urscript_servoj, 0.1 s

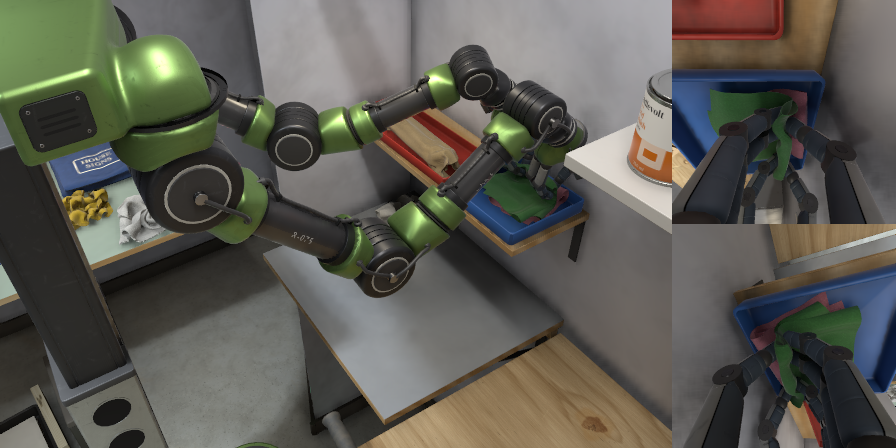R joints 3 38 89 3 -80 -169, 740 -224 1249, 13 17 -98, -98 16 -10, 0, tips 0 -8 146, 12 7 147, -12 7 148. L joints -29 51 63 -10 -67 -152, 745 -141 1248, 11 -21 -97, 99 -6 12, 0, tips 0 9 147, 12 -5 148, -12 -7 148. Torso joints 816. Base. Camera -50 -884 1997, 35 68 -64, 86 -50 -7
servoj([0.0491, 0.6652, 1.5533, 0.0592, -1.3971, -2.9543]) # right
rq_move(255) # right
set_thumb([0.000, -0.008, 0.146]) # right
set_index([0.012, 0.007, 0.147]) # right
set_middle([-0.012, 0.007, 0.148]) # right
servoj([-0.4994, 0.8971, 1.0953, -0.1822, -1.1644, -2.6445]) # left
rq_move(255) # left
set_thumb([0.000, 0.009, 0.147]) # left
set_index([0.012, -0.005, 0.148]) # left
set_middle([-0.012, -0.007, 0.148]) # left
set_torso([0.816])
set_base([0.000, 0.000, 0.0000])

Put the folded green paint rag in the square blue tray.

servoj([0.0498, 0.6590, 1.5616, 0.0596, -1.3993, -2.9543]) # right
rq_move(238) # right
set_thumb([0.000, -0.017, 0.145]) # right
set_index([0.012, 0.017, 0.146]) # right
set_middle([-0.012, 0.017, 0.146]) # right
servoj([-0.5000, 0.8910, 1.1015, -0.1828, -1.1647, -2.6437]) # left
rq_move(238) # left
set_thumb([0.000, 0.017, 0.145]) # left
set_index([0.012, -0.016, 0.146]) # left
set_middle([-0.012, -0.017, 0.146]) # left
set_base([0.000, 0.000, -0.0002])
